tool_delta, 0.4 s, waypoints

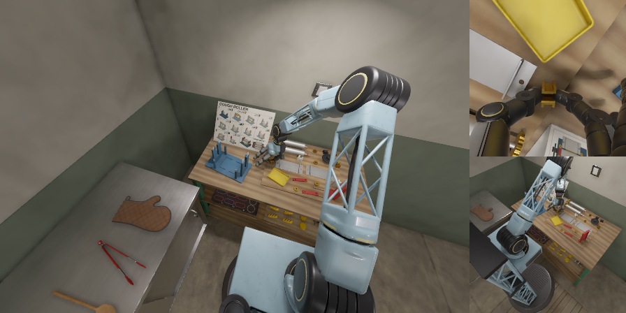R 268 861 650, -1 100 0, -99 -1 -16, 13, tips 0 -19 176, 30 113 166, 0 17 177, -30 113 166. Base. Head 17 52. Camera 1774, 1 79 62, 100 -1 0

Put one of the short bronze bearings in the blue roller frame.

R502514408499500518487t500509497i500486509m500487495r500486509 E499500
